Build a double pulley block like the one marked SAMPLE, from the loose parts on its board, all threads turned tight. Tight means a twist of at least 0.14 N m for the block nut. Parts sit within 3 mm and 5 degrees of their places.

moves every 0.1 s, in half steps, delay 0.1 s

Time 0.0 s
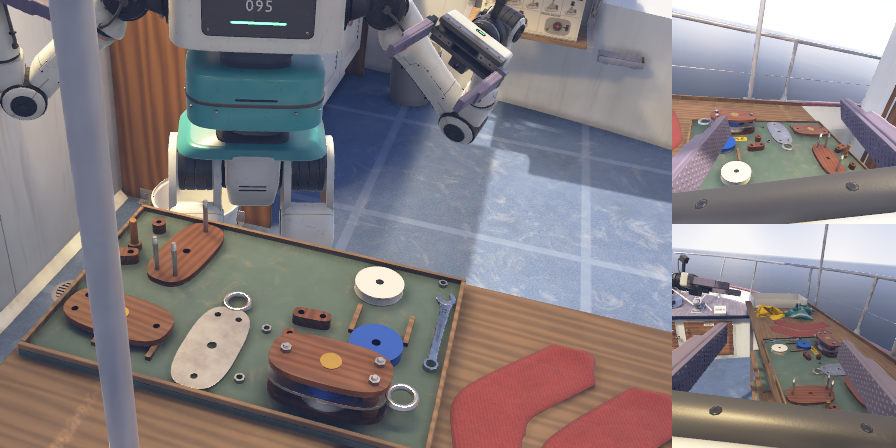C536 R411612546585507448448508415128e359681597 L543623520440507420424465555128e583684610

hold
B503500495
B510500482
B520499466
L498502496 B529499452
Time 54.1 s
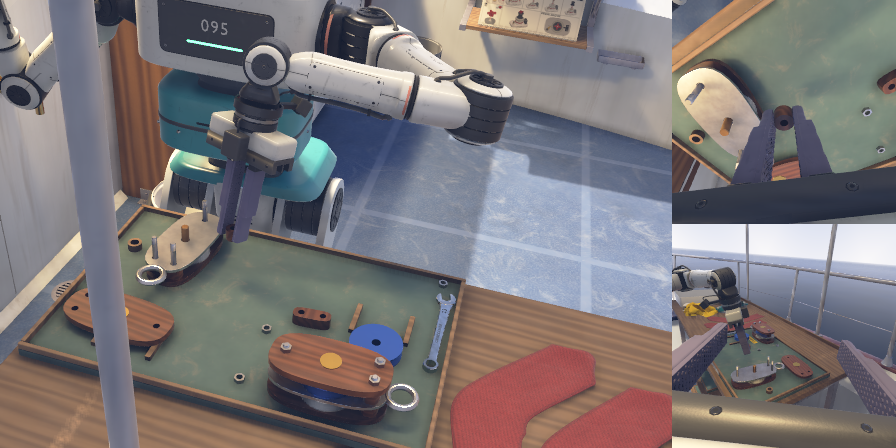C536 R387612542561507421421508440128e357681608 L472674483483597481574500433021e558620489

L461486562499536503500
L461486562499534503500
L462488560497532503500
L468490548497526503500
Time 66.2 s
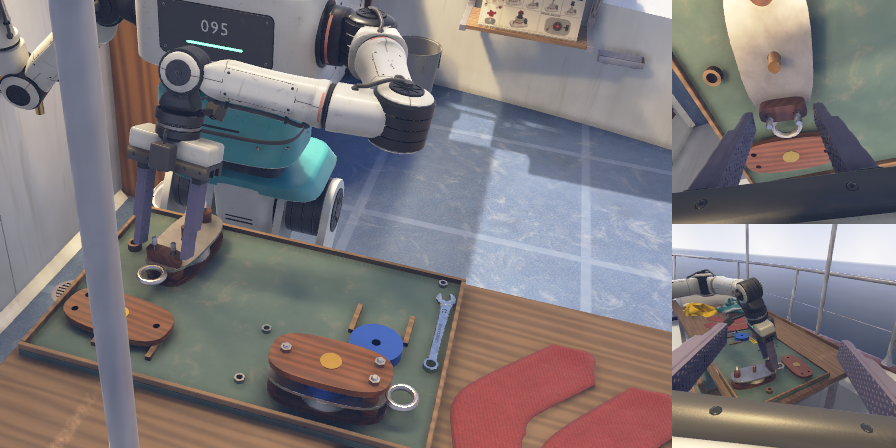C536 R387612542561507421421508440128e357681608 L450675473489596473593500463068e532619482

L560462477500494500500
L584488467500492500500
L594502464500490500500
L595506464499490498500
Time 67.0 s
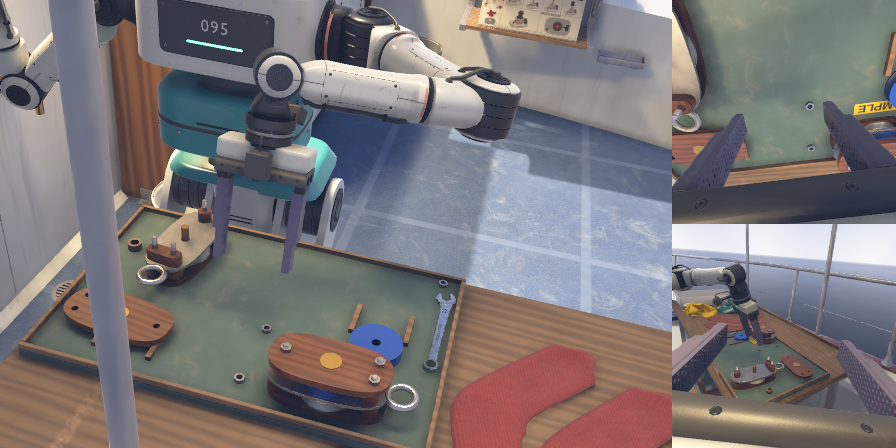C536 R387612542561507421421508440128e357681608 L489672459492596472597501475090e566620494

L593512463499490498500
L594512464499490498500
L595512464500490500500
L594512464500490500500
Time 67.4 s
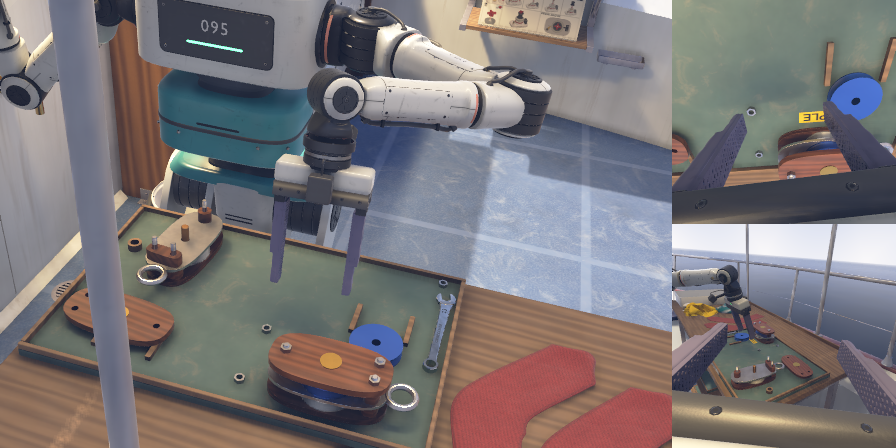C536 R387612542561507421421508440128e357681608 L510675451494596471598501483090e579623504

L586512468499490498500
L574510470499492498500
L556506478499494498500
L538504486
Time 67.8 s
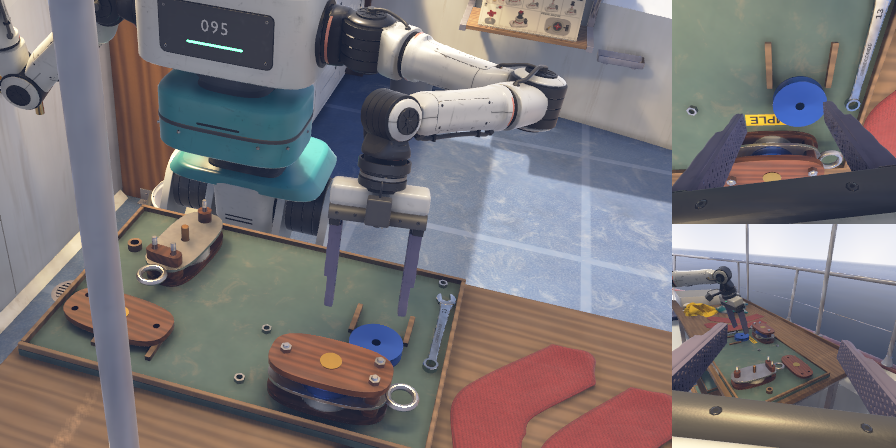C536 R387612542561507421421508440128e357681608 L526677445497596471599500489090e586624511

L520502491498498501500
hold
L500500500
hold
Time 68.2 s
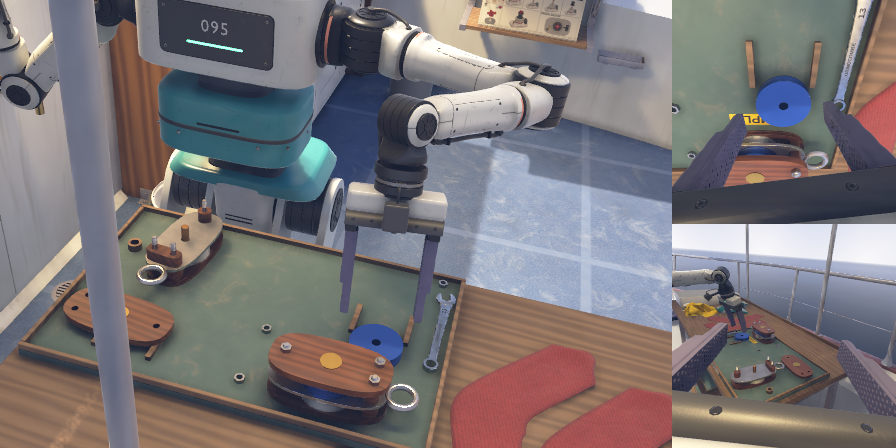C536 R387612542561507421421508440128e357681608 L529677444496595470599500489090e587624513

L499504498
L498520494
L497536488
L498546486
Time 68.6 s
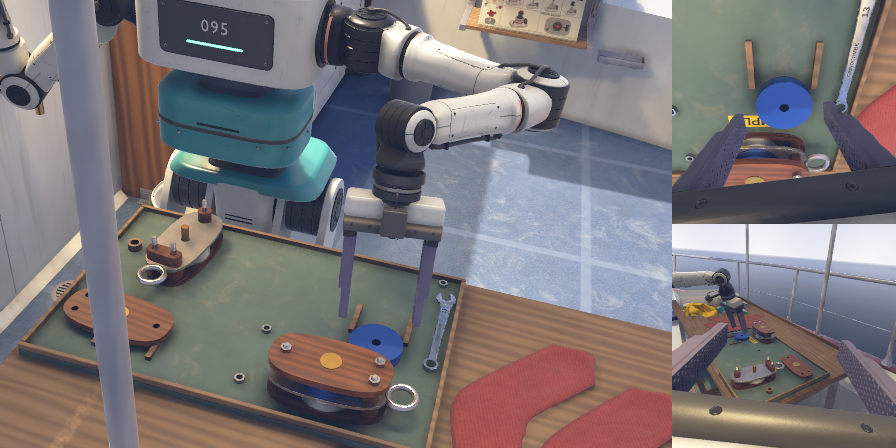C536 R387612542561507421421508440128e357681608 L528682442497595470599500490090e586625512

L498548486
L497538488
L499526492
L500514496e498494496
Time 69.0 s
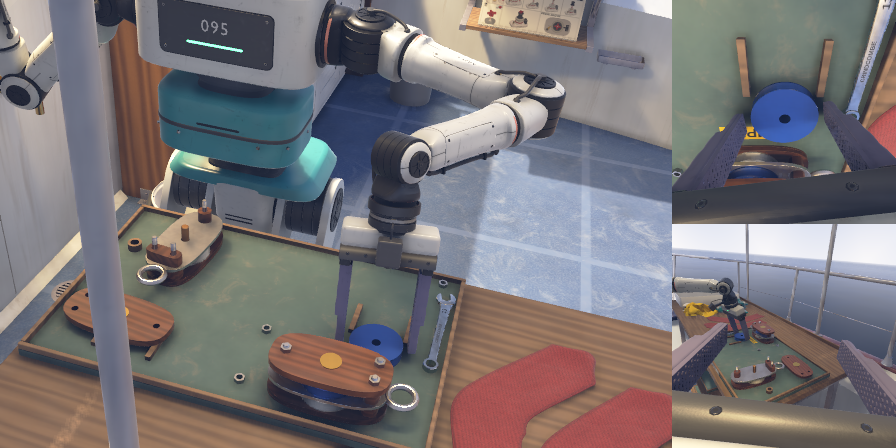C536 R387612542561507421421508440128e357681608 L528690440497596471599500490090e585628511

Le500492500
L500498500500500500500
L501500502502500499477
hold
